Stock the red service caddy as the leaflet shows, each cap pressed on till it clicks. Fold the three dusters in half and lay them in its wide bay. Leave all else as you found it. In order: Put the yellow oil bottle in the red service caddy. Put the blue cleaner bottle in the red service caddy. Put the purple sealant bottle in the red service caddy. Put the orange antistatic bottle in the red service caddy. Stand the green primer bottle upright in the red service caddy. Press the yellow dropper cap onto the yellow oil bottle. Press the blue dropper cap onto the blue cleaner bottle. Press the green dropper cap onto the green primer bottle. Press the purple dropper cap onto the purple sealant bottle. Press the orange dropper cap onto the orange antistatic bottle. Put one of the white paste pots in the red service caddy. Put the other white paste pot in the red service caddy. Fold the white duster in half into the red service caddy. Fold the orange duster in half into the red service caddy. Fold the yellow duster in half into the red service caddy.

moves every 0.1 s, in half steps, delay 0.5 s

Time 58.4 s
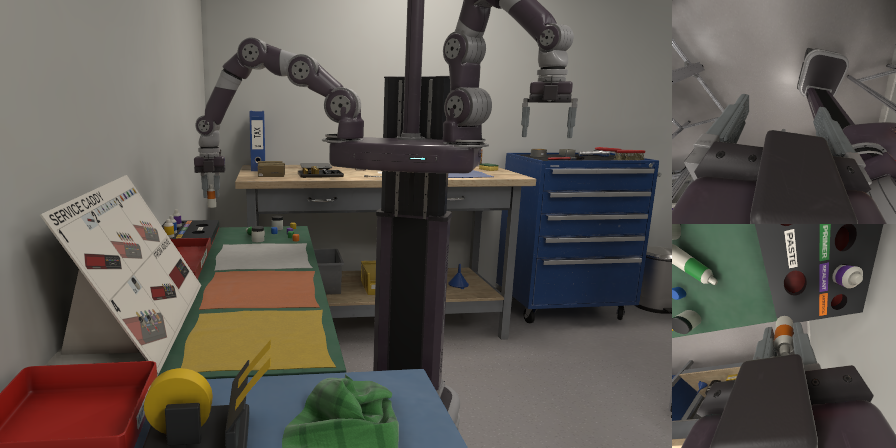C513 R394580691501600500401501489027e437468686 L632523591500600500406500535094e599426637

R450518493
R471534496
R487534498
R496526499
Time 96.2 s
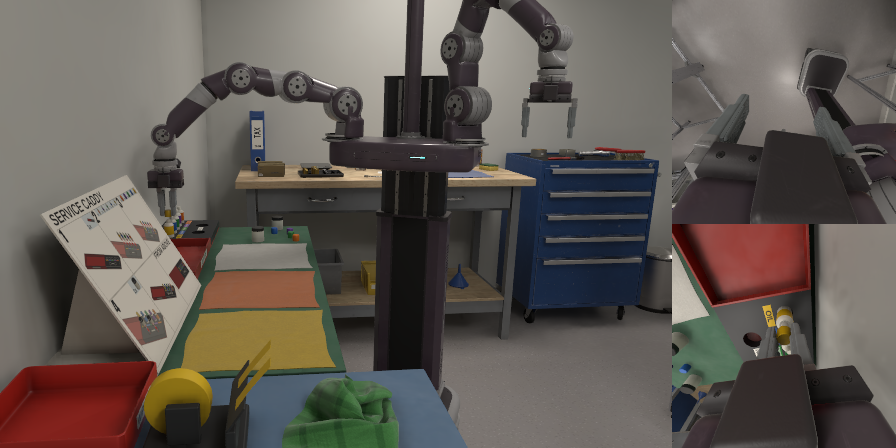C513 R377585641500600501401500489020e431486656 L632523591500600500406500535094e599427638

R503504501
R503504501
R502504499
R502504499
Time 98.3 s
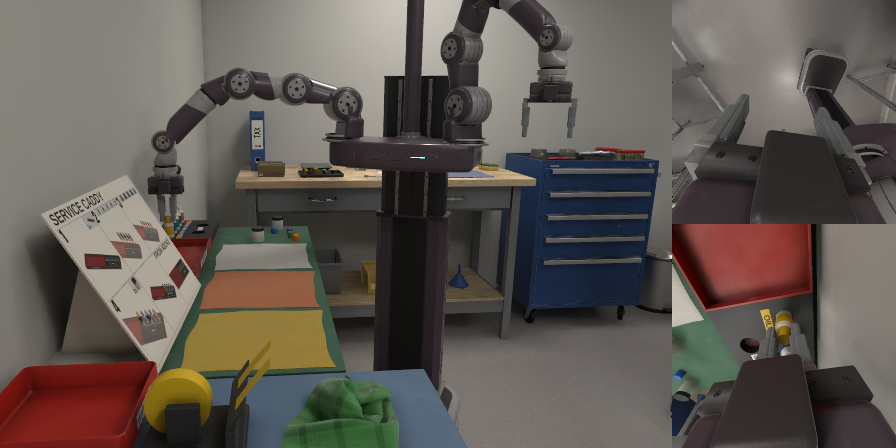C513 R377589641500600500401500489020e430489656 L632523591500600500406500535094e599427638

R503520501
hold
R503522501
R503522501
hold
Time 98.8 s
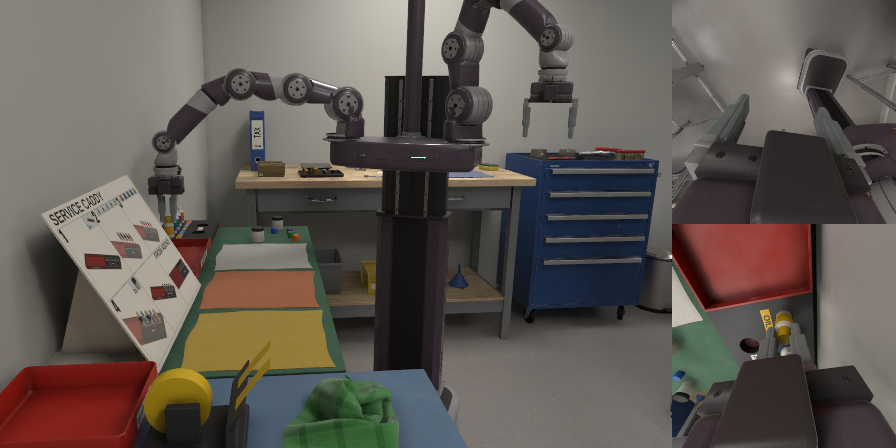C513 R377590641499600500401499489020e430490656 L633523591500600500406500535094e599427638

hold
R500504500
R503506501
R503504501
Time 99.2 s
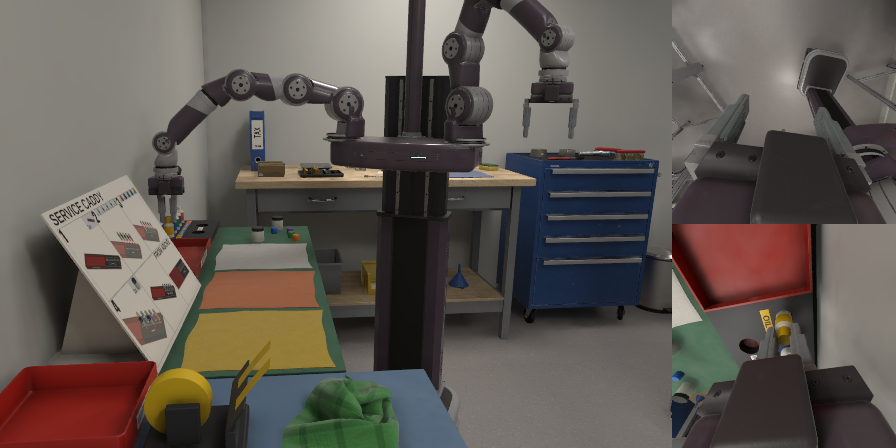C513 R377590641499600500401499489021e430491656 L633523591500600500406500535094e599427638

R503500501
R503498501
hold
hold
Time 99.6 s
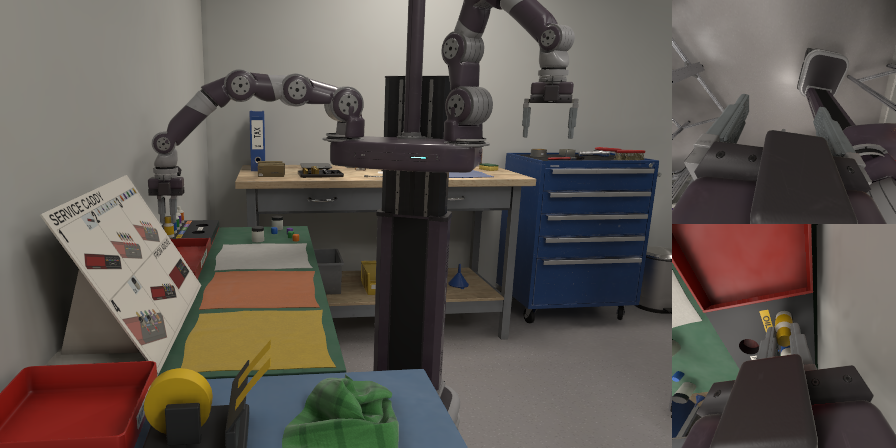C513 R377590641500600500401500489020e430491656 L632523591500600500406500535094e599427638

hold
R503492501
R503488501
hold
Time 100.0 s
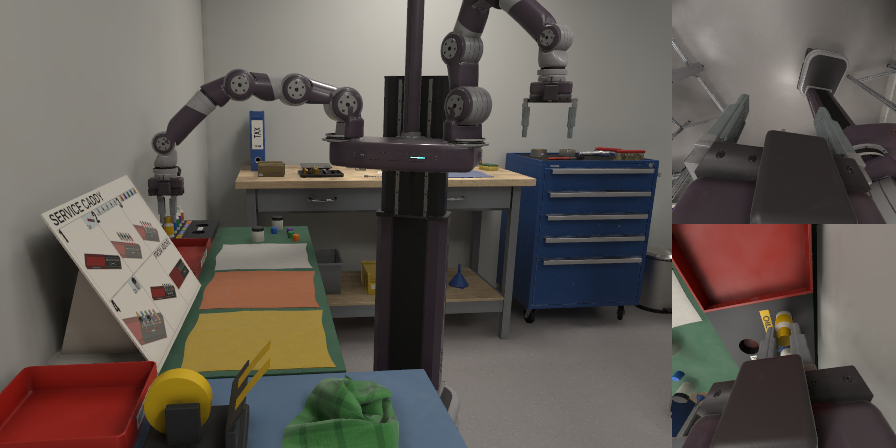C513 R377590641500600500401500489020e430490656 L632523591500600500406500535094e599427638

hold
hold
R503502501
R503506501
hold
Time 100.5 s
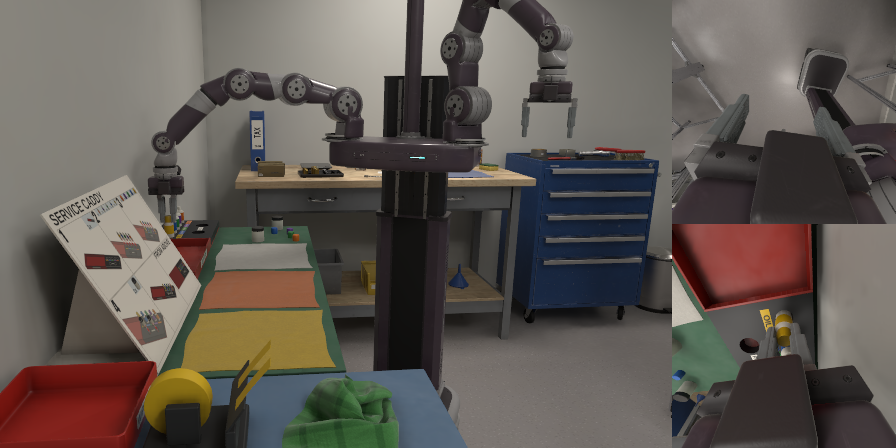C513 R377589642500600500401500489020e430489656 L632523591500600500406500535094e599427638

R502500499500500500510
R502498499500500500509
hold
hold
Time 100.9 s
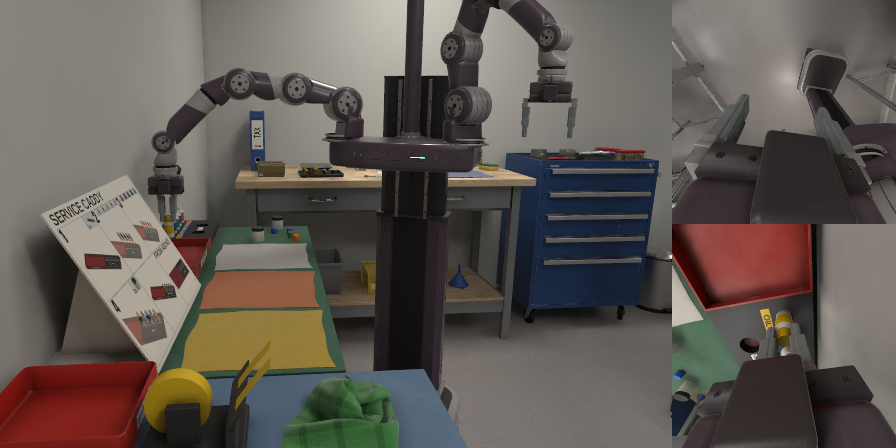C513 R377590642500600500401500489020e430490656 L632523591500600500406500535094e599427638

R503496501
R503486501
R503472501
R503458501
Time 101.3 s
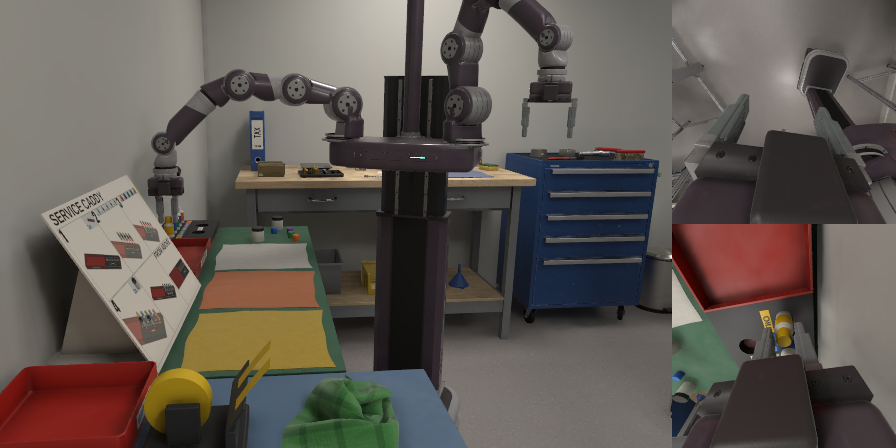C513 R377590641500600500401500489029e430490656 L632523591500600500406500535094e599427638

R503450501
R503466501
R503486501
hold
hold
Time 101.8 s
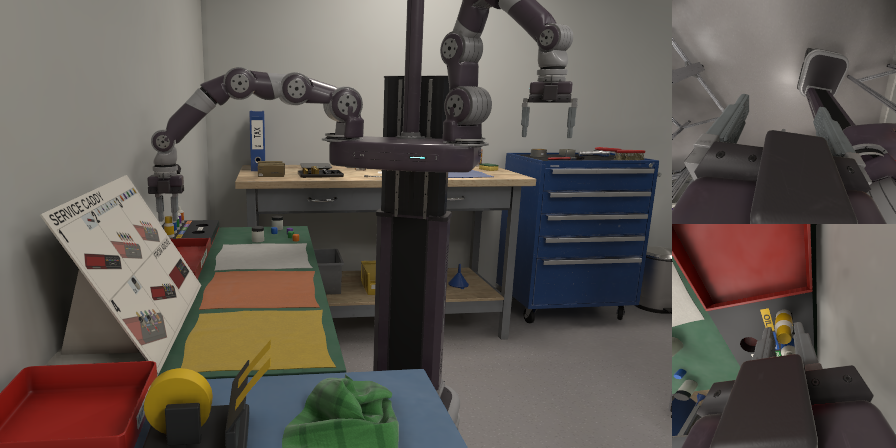C513 R377587641500600500401500489029e431486656 L632523591500600500406500535094e599427638

R515490507
R531482514
R545474524
R556474531501500497500
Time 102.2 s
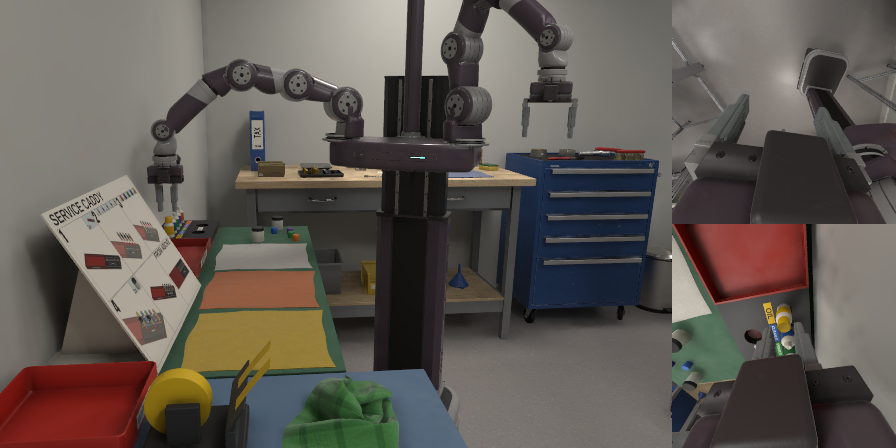C513 R377581642500600500401500489029e432483656 L632523591500600500406500535094e599427638

R564480534
R566488535
R566494535
R566496535
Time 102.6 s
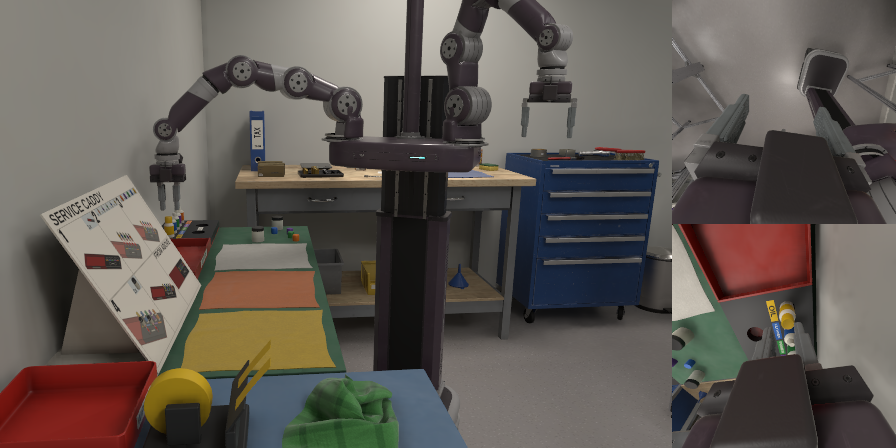C513 R380580643500600500401499489029e434476658 L632523591500600500406500535094e599427638

R566498535
R568500535
R568502535
R566504535
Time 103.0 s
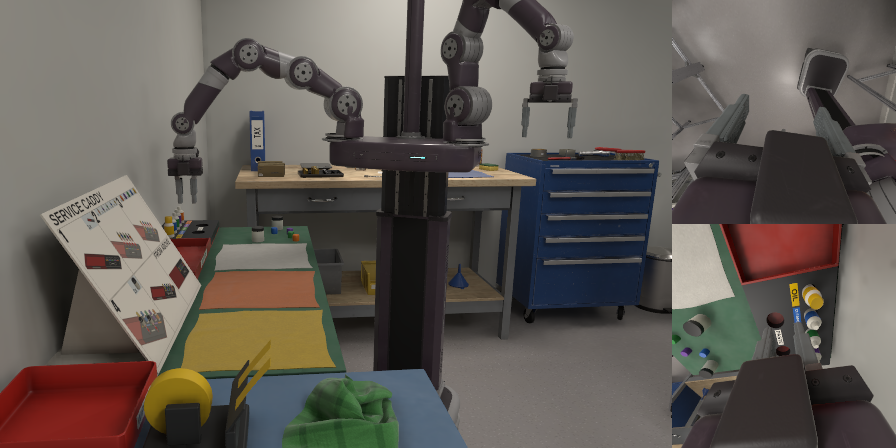C513 R393576650500600500401500489029e439465661 L632523591500600500406500535094e599427638

R564506534
R566508533500500500500
R566508533
R566510533
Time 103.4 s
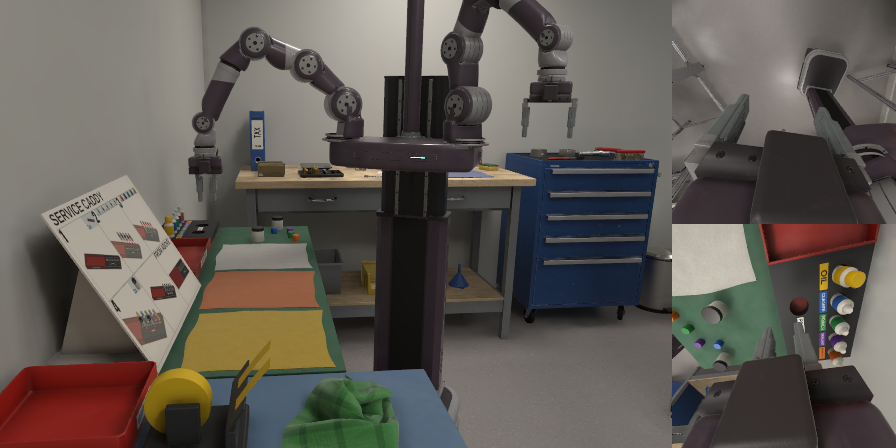C513 R407577657500600500401500489029e443459665 L632523591500600500406500535094e599427638

R564510536
R564508534
R566508533
R566510533
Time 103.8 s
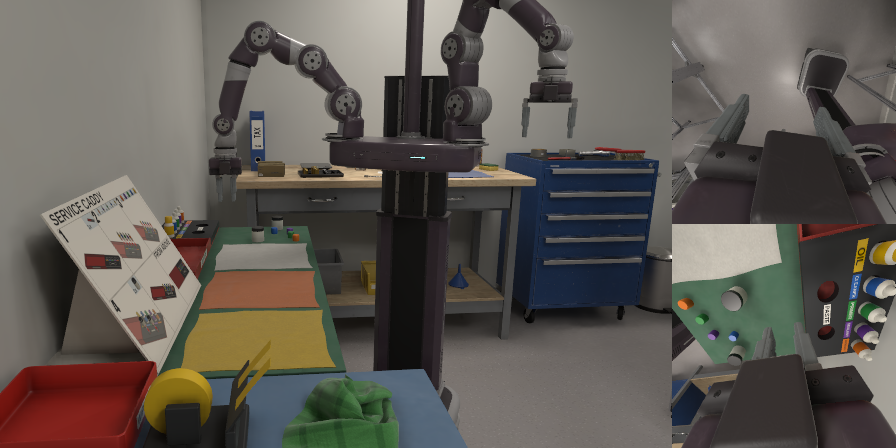C513 R420578664500600500401500489029e446456669 L632523591500600500406500535094e599427638

R564510534e496504529 Le500502500
R561510533e495508532
R553518528e491518527
R544530522e481532524
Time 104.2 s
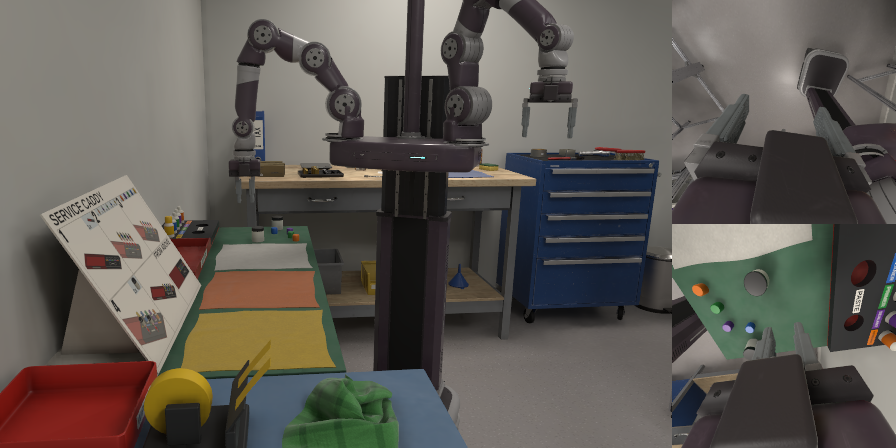C513 R433580671500600500401500489029e448454673 L632523591500600500406500535094e599427638

R528546513
R513556506
R504548501
R500530500
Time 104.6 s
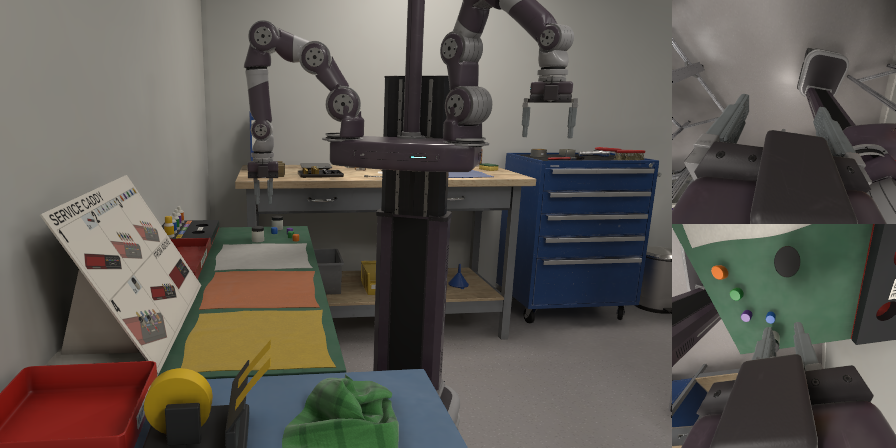C513 R446583678500600500401500489029e447456679 L632523591500600500406500535094e599427638

R500514500
R502504499
hold
hold
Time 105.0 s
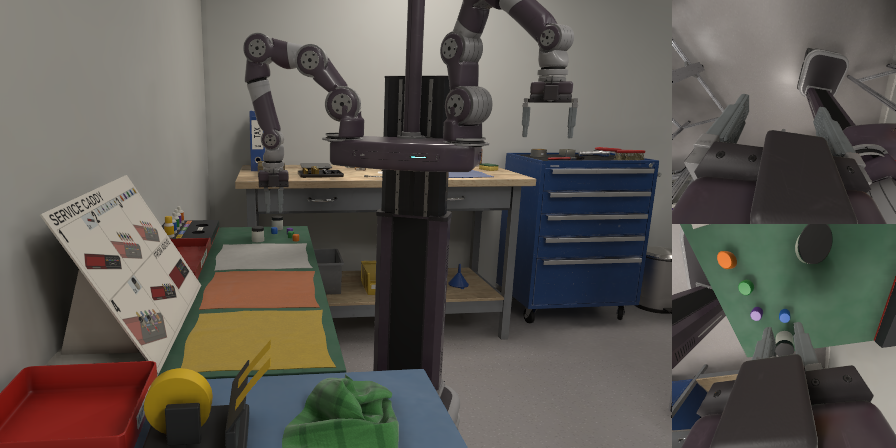C513 R451593681501600500401501489029e441467682 L633523591500600500406500535094e599427638

hold
hold
R500500500
R497500499
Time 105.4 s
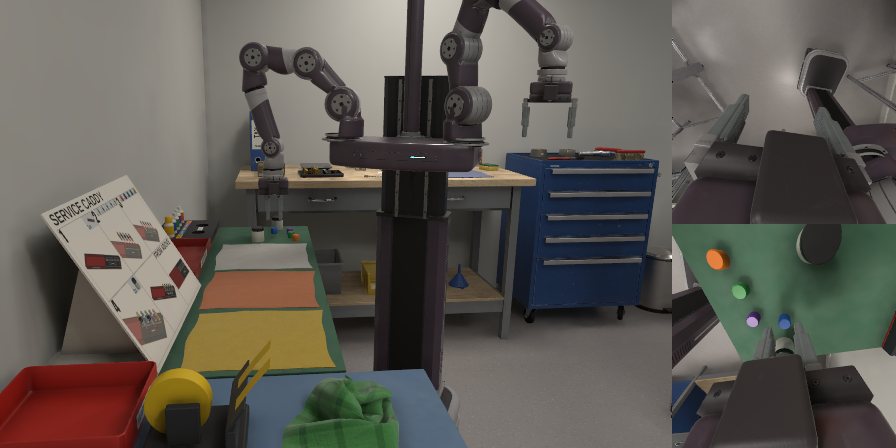C513 R451596681500600500401500489029e440470682 L632523591500600500406500535094e599427638

hold
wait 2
R502500499
R503502501
R503506501
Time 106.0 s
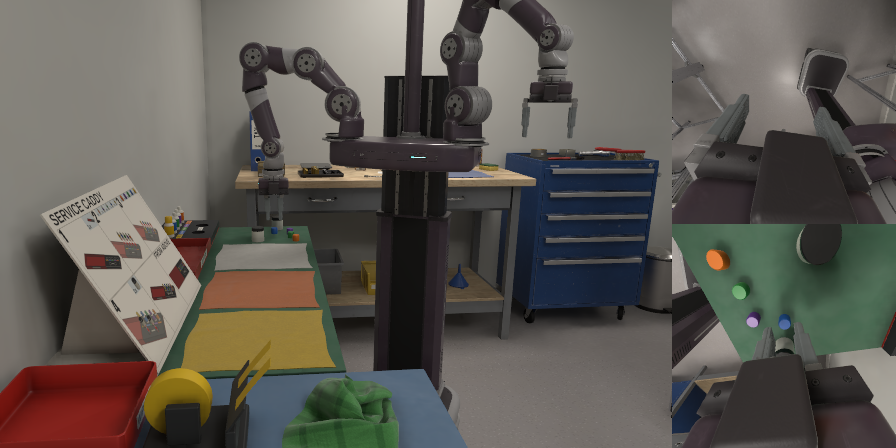C513 R450596681500600500401500489029e440470682 L632523591500600500406500535094e599427638

R501508502
R500510500
R500510500
R500510500
R500510500
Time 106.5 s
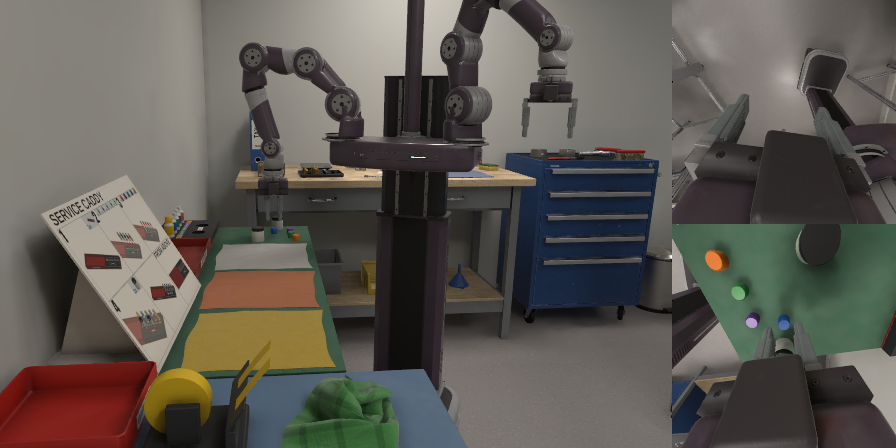C513 R451597681500600500401500489029e440470682 L632523591500600500406500535094e599427638

R502510499
R502510499
R502510499
R500512500
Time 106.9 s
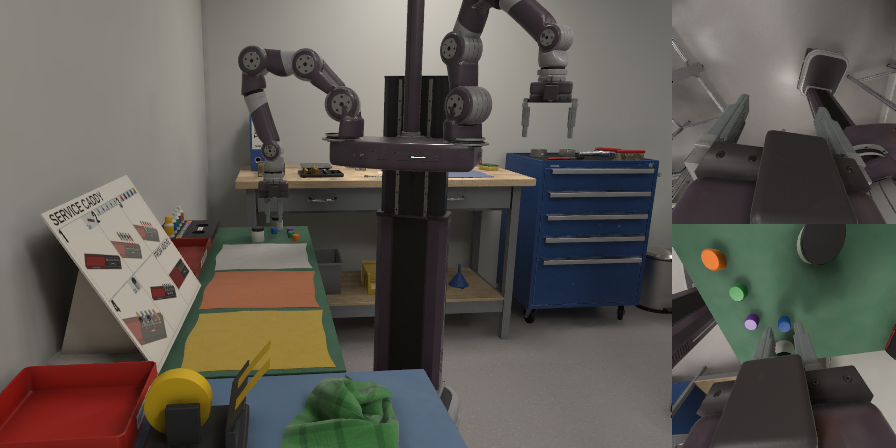C513 R451599681500600500401500489029e439473682 L632523591500600500406500535094e599427638

R500512500
R503510501
R502510499
R500510500
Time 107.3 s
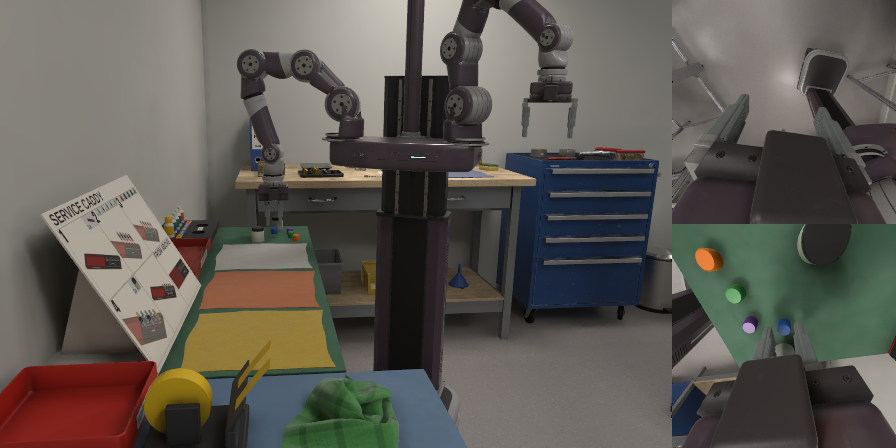C513 R451601681500600500401500489029e438476682 L632523591500600500406500535094e599427638

R500510500
R502510499
R502508499
R500506500
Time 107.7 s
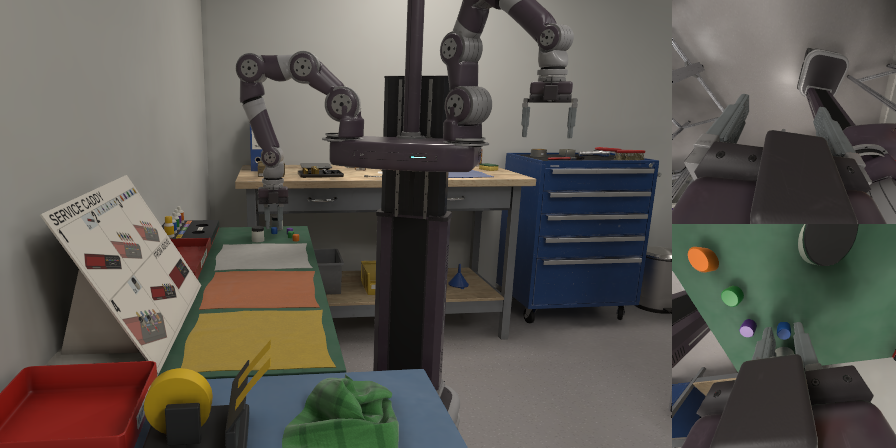C513 R451604681500600500401501489029e437478682 L632523591500600500406500535094e599427638

hold
hold
hold
R502498499498502501471
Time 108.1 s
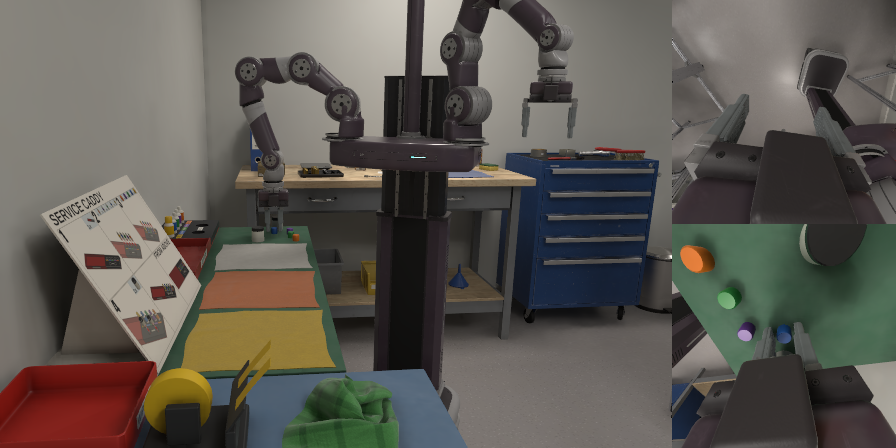C513 R451607681500600500401500489029e436481682 L632523591500600500406500535094e599427638

hold
R500500500500500500500
R500500500
hold
hold
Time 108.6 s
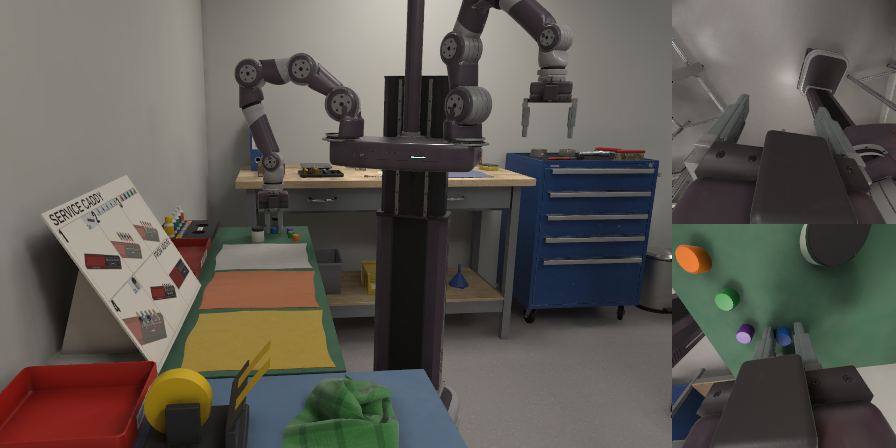C513 R451607681500600500401500489029e436481683 L632523591500600500406500535094e599427638

hold
hold
hold
hold
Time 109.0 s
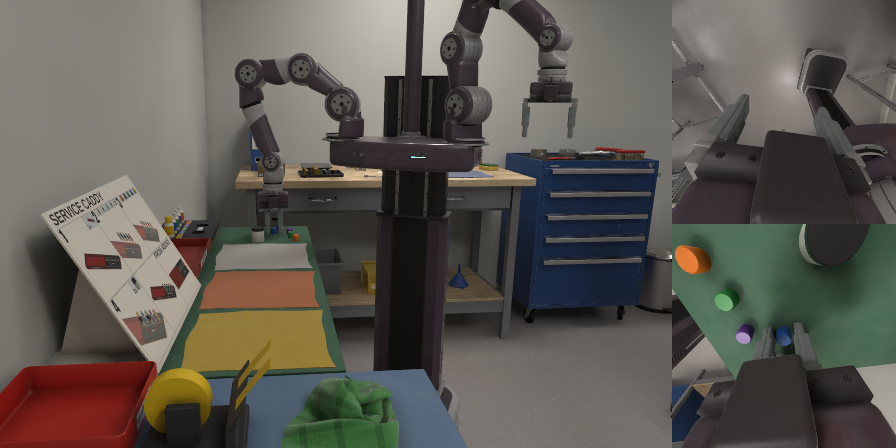C513 R451607681500600500401500489020e436481683 L632523591500600500406500535094e599427638

R502482499
R502464499
R502444499
R500434500
R492434496
R483442494
R467454486
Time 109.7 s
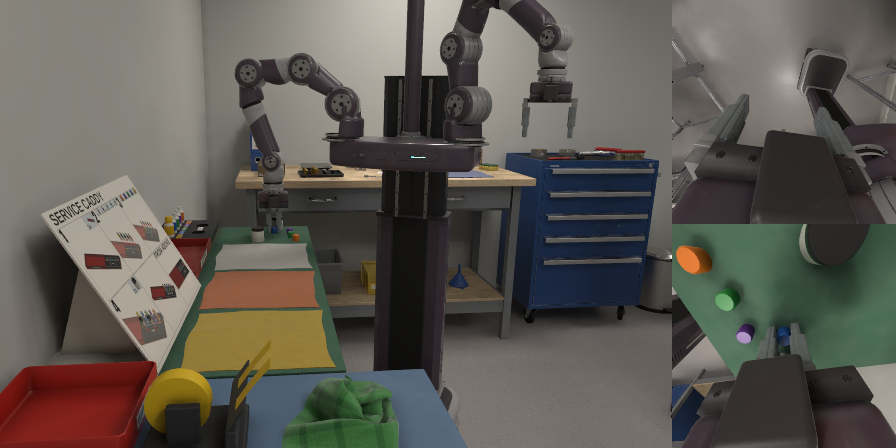C513 R451605681500600500401500489020e437478683 L632523591500600500406500535094e599427638

R453464481
R440474477
R435478475
R433480475
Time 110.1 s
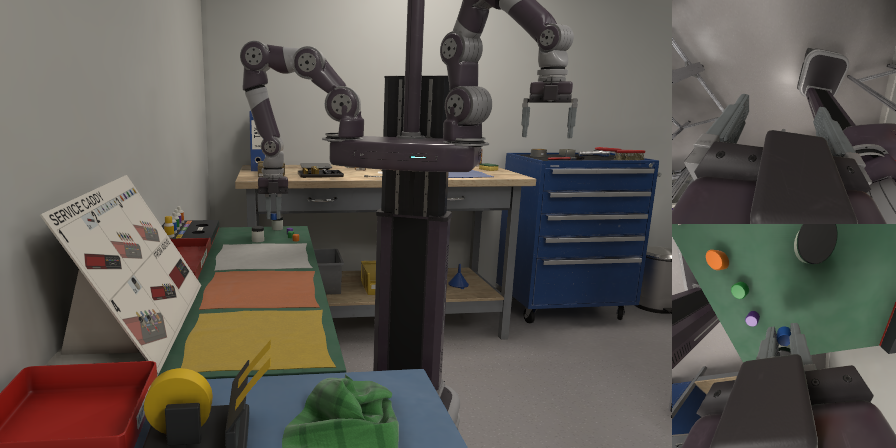C513 R449592681500600500401500489020e443464681 L633523591500600500406500535094e599427638

R433480475
R433480475
R433480475
R435480475
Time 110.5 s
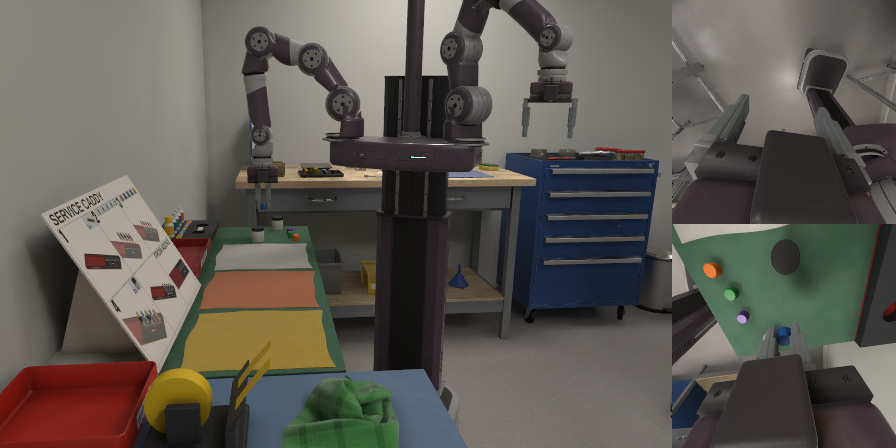C513 R439585677500600500401500489020e445458676 L632523591500600500406500535094e599427638

R435480475
R433480474
R433484474
R433490475501500502500
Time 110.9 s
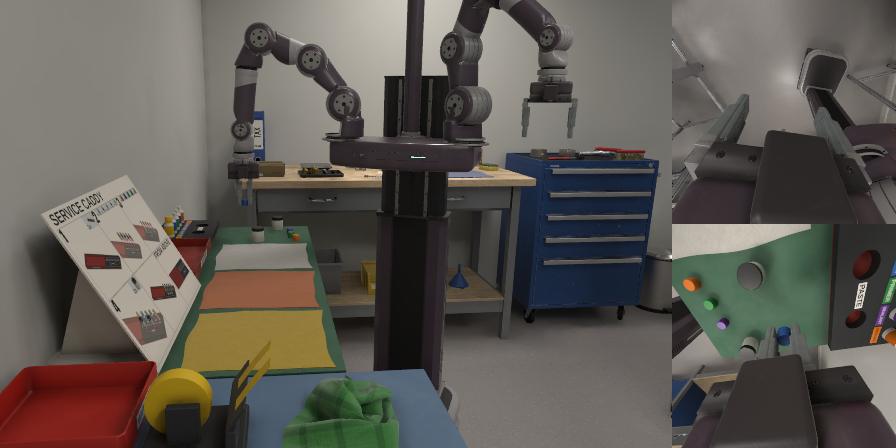C513 R425581672501600500401501489020e444457673 L632523591500600500406500535094e599427638

R435494475
R433496474
R433498474
R433500475
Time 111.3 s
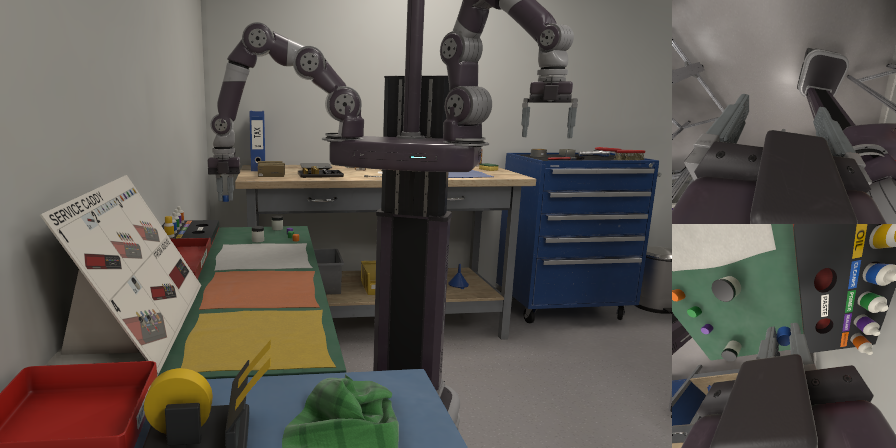C513 R411577666501600500401501489020e442458670 L632523591500600500406500535094e599427638

R431500474
R433500474
R435502475
R449516483
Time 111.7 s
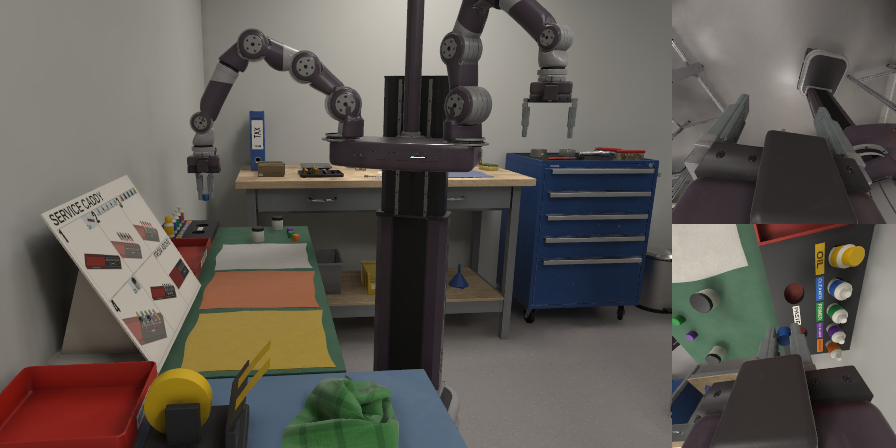C513 R397576661501600500401501489020e438465667 L632523591500600500406500535094e599427638

R464530488
R483532494
R495526498
R502514499
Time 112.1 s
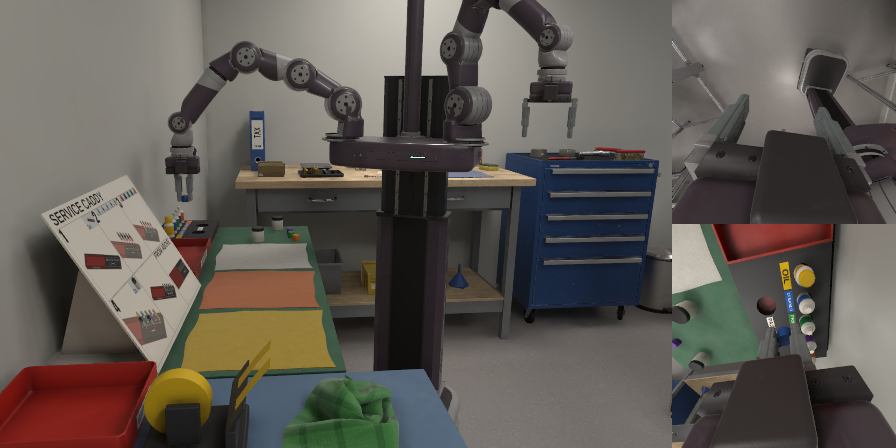C513 R382577656501600500401501489020e433475664 L632523591500600500406500535094e599427638

hold
hold
hold
hold
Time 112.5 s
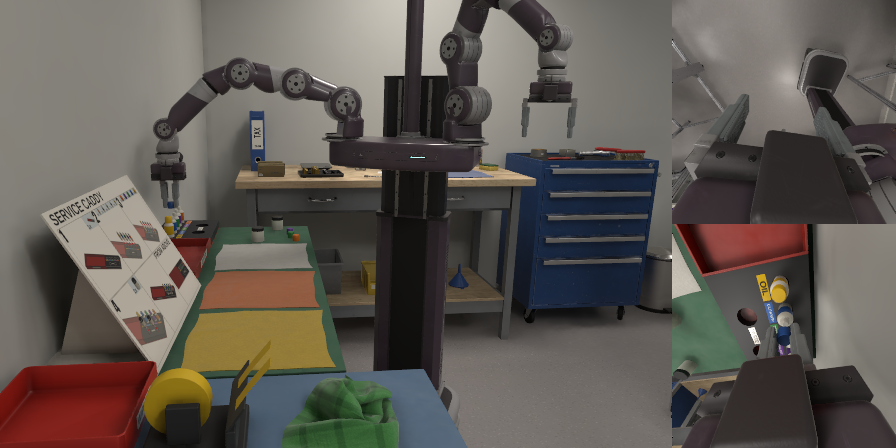C513 R375582653500600500401500489020e430484663 L632523591500600500406500535094e599427638

hold
R504496501
R505496502
hold
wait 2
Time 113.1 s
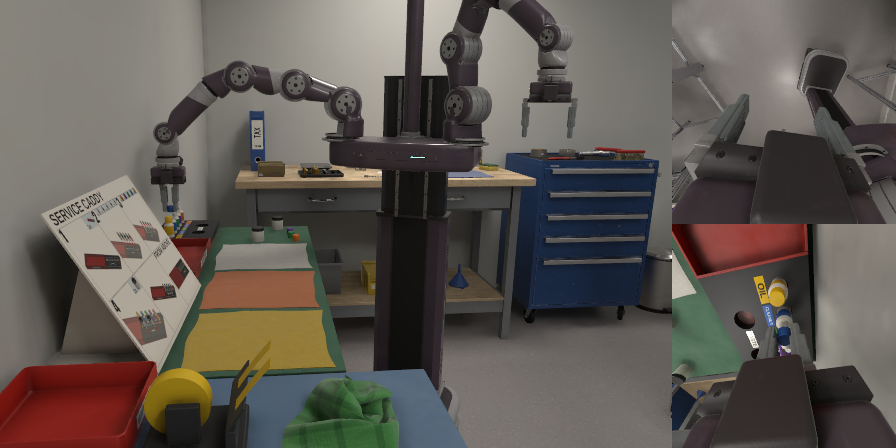C513 R376584653500600500401500489020e430484663 L632523591500600500406500535094e599427638

R502498499
R502500499
R502502499
R500506500
R501506502
R503506501
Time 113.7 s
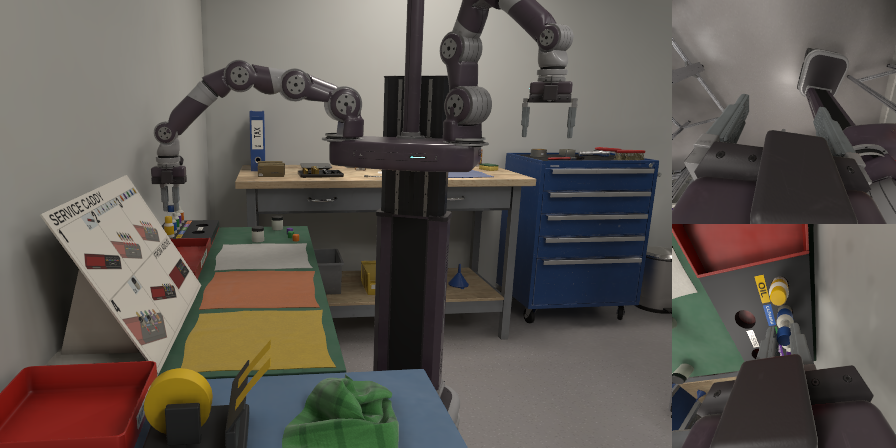C513 R376584653500600500401500489020e430484663 L632523591500600500406500535094e599427638

R503506501
R502508499
R502506499
R502506499
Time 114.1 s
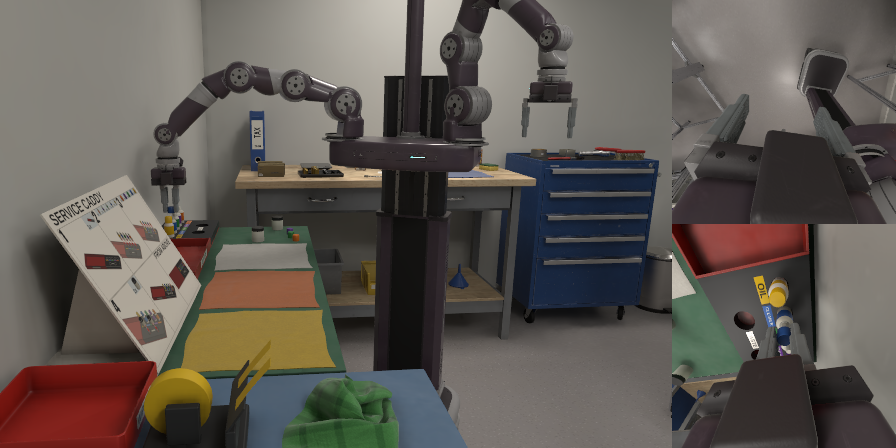C513 R376585653500600500401500489020e430485663 L632523591500600500406500535094e599427638

R503506501
R503506501
R503506501
R502506499
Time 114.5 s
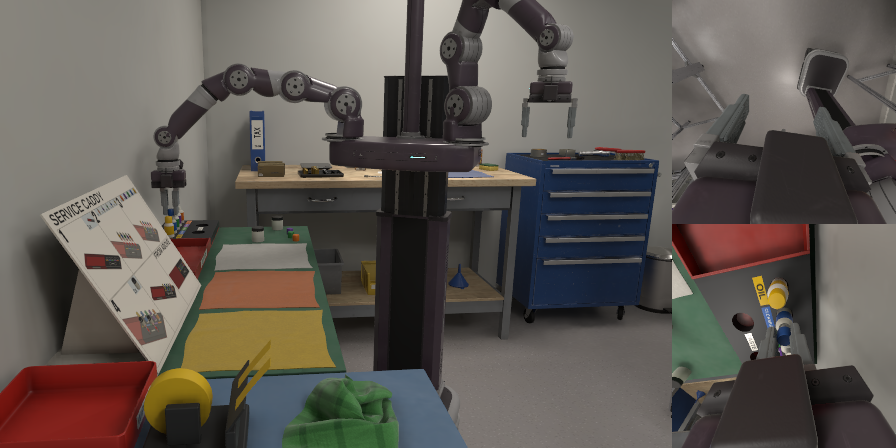C513 R376587653500600500401500489020e430487663 L632523591500600500406500535094e599427638

R502506499
R503506501
R503508501
R502498499
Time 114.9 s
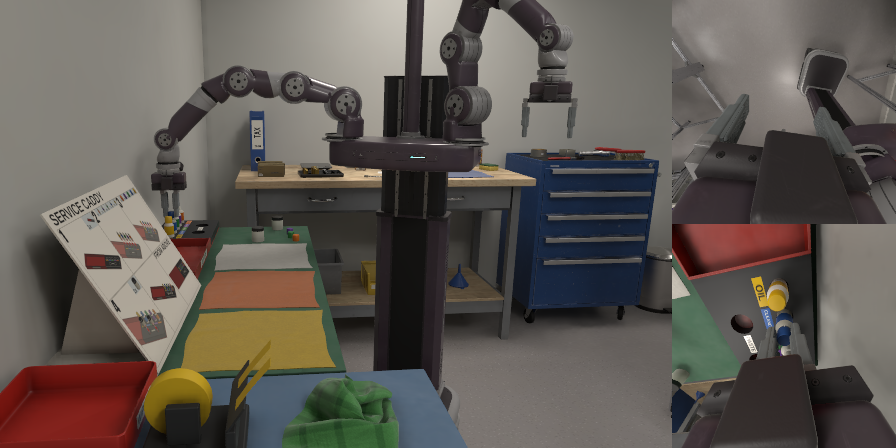C513 R376589653500600500401500489020e429488663 L632523591500600500406500535094e599427638

hold
hold
R503498501
hold
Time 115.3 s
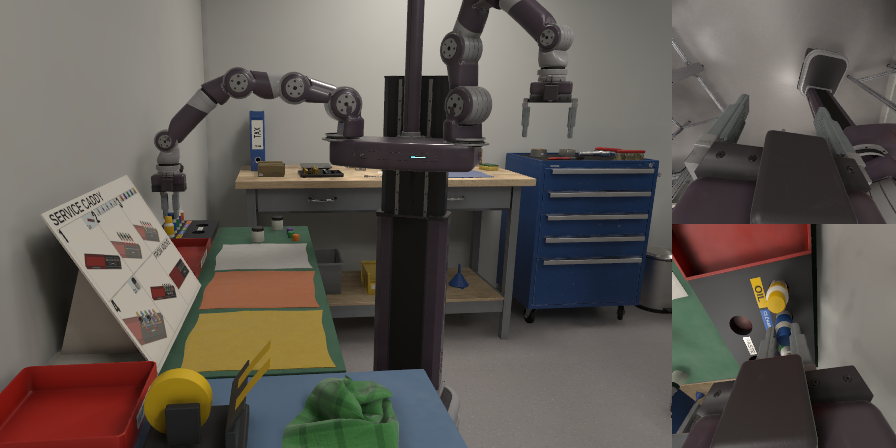C513 R376590653500600500401500489020e429489663 L633523591500600500406500535094e599427638

hold
hold
R503502501
R503508501
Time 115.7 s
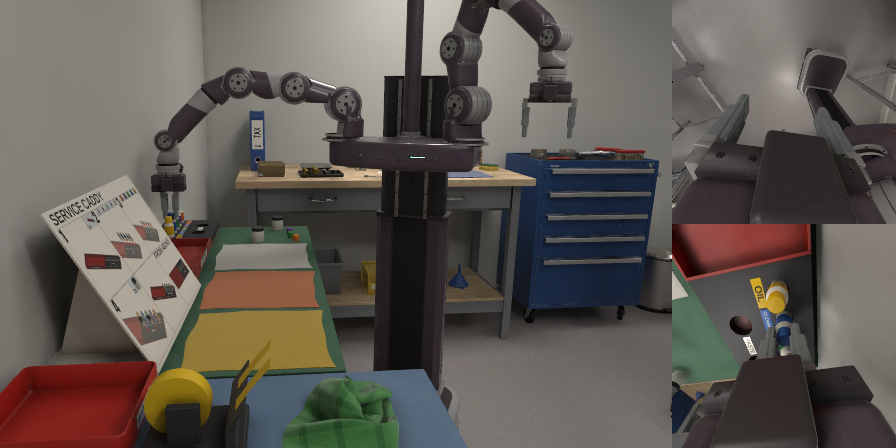C513 R376590653500600500401500489020e429489663 L632523591500600500406500535094e599427638

R503512501
R503516501
hold
R503518501
R503520501
hold
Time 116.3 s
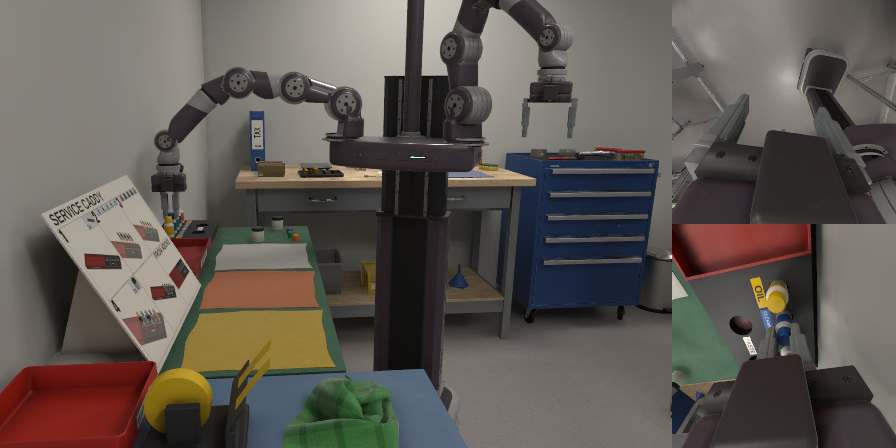C513 R376590653500600500401500489020e429489663 L633523591500600500406500535094e599427638

hold
R504522501
hold
R504524501
R504526501
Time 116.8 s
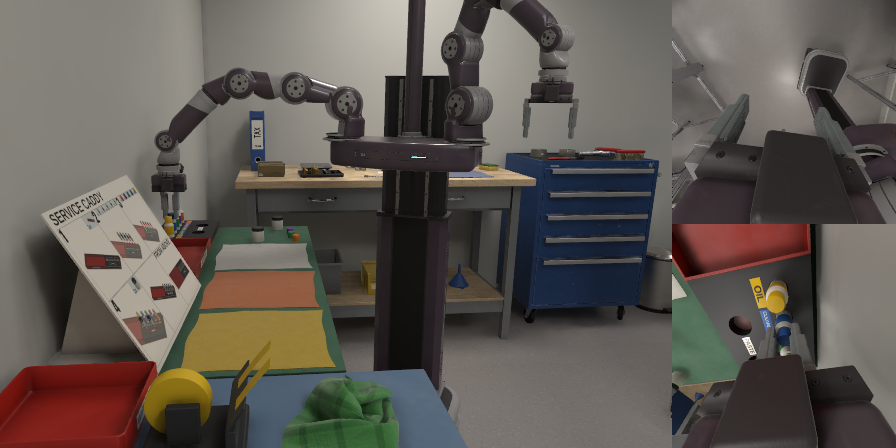C513 R375590653499600500401499489020e429489663 L633523591500600500406500535094e599427638

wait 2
R503526501
hold
R504524501
hold
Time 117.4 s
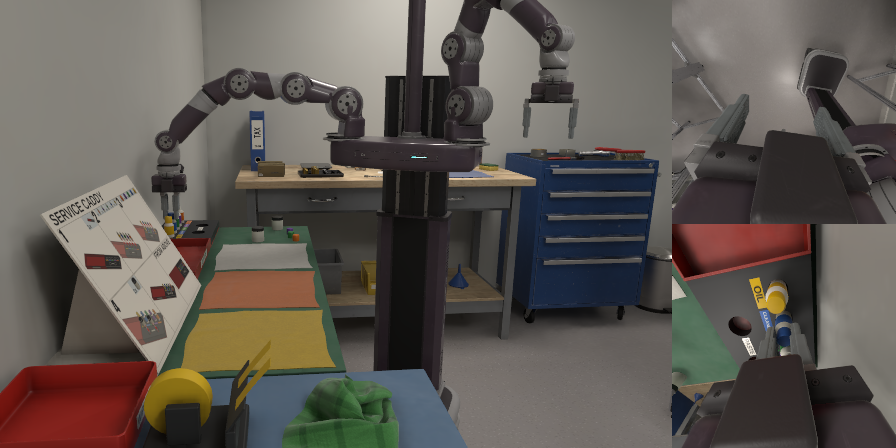C513 R375590653499600500401499489021e429490663 L633523591500600500406500535094e599427638

hold
R500500500
R503500501499500498510
R503500501500498500508
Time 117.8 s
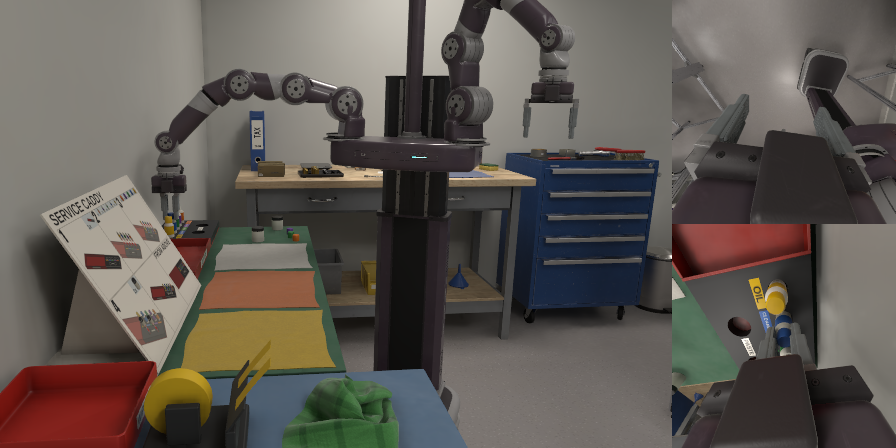C513 R375591653499600500401499489021e429490663 L633523591500600500406500535094e599427638

hold
R504494501500500500500
hold
R502490499
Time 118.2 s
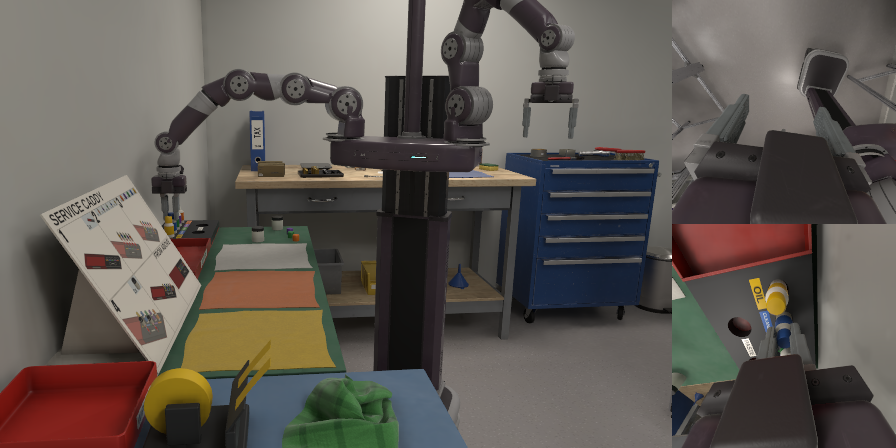C513 R376591653500600500401500489021e429490663 L633523591500600500406500535094e599427638

R502484499
R502474499
R503470501
R503474501499500498500
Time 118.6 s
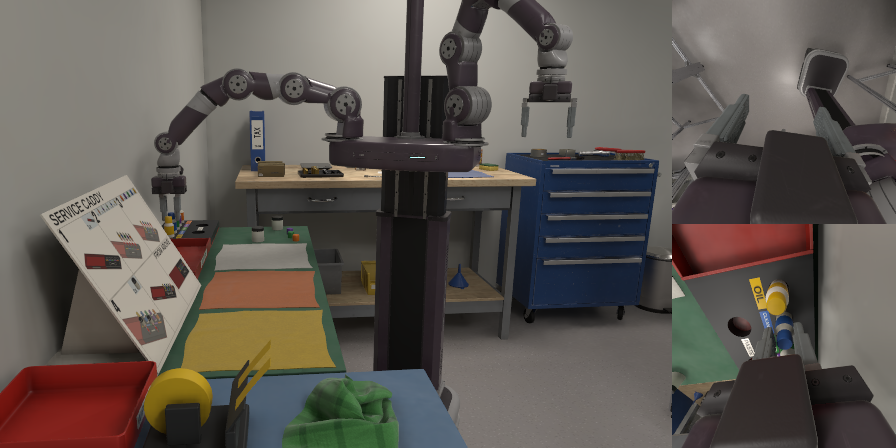C513 R376591653500600500401500489028e429490663 L632523591500600500406500535094e599427638

R503482501
hold
hold
R503498501500500500472
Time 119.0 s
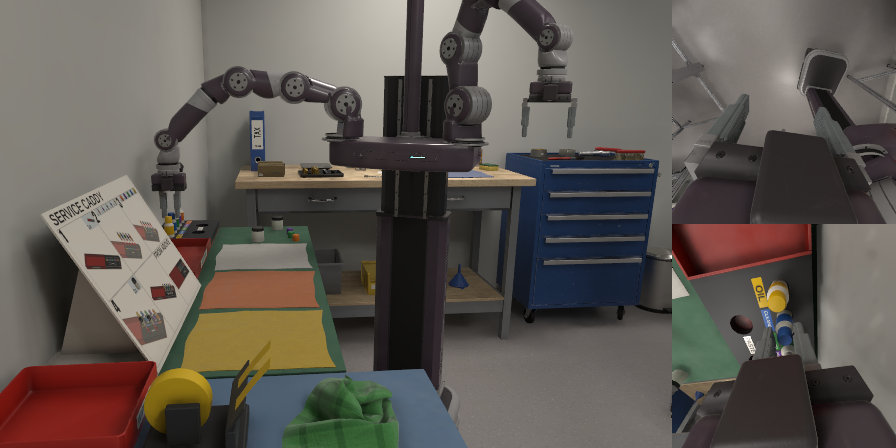C513 R376587653500600500401500489028e430486663 L632523591500600500406500535094e599427638

hold
hold
hold
hold
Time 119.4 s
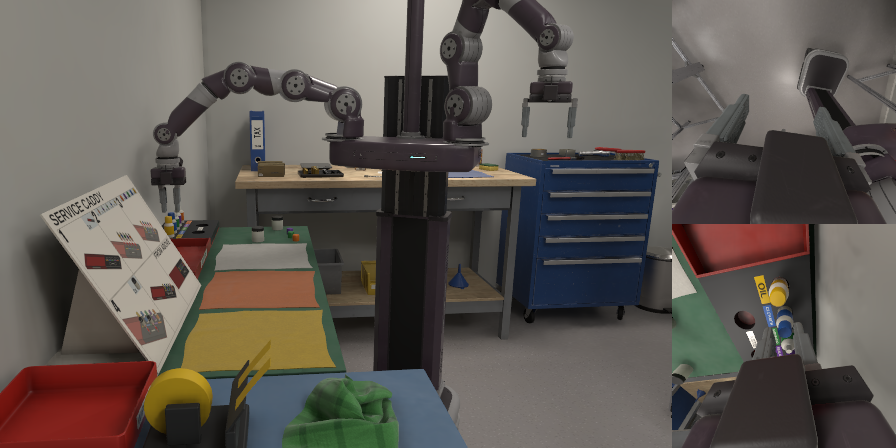C513 R376585653501600500401501489028e430485663 L632523591500600500406500535094e599427638

hold
R502500499
R502506499
R502510499
R503512501
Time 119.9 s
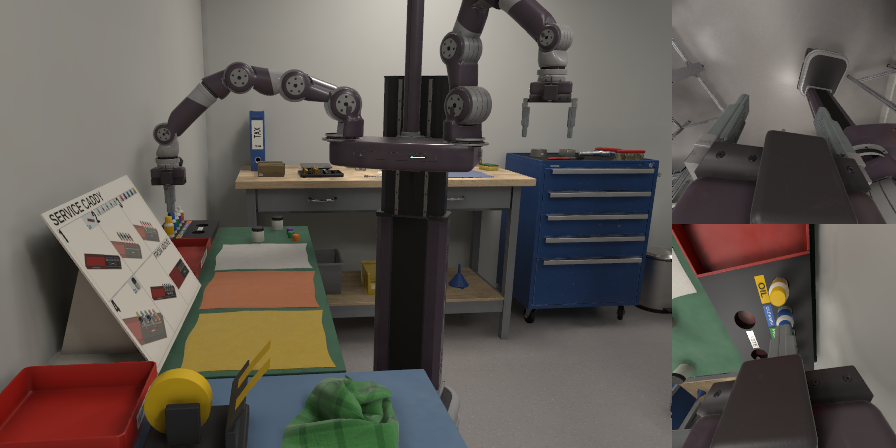C513 R376585653501600500401501489000e430485663 L632523591500600500406500535094e599427638

R503516501
R503522501
R503526501
R503528501
R503530501
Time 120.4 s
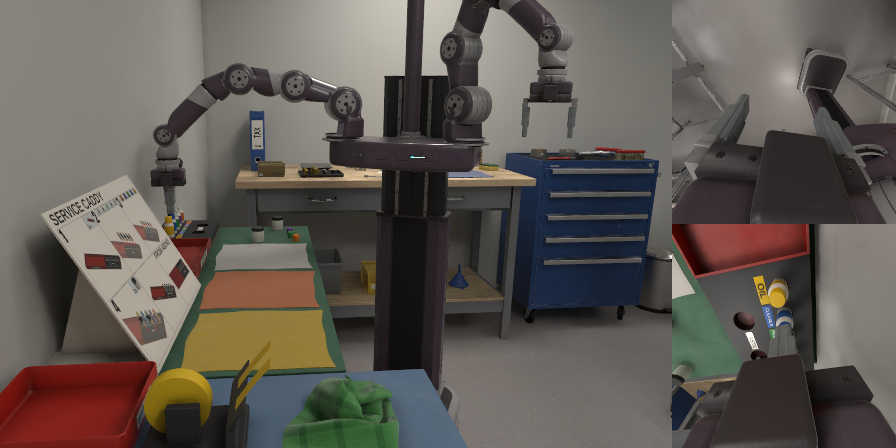C513 R376586653501600500401501489000e430486663 L633523591500600500406500535094e599427638

R503530501501500497500
hold
hold
R498502501
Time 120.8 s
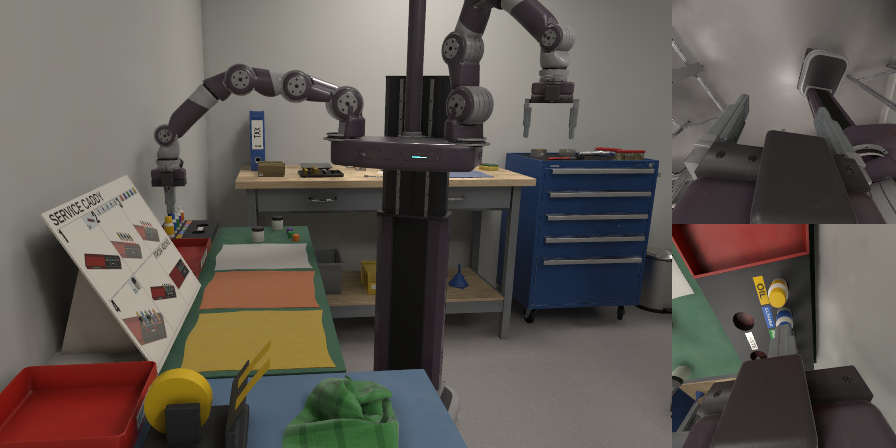C513 R376586653500600500401500489000e429487663 L633523591500600500406500535094e599427638

R501498502
R501490502
R504480501500500500529
R504472501
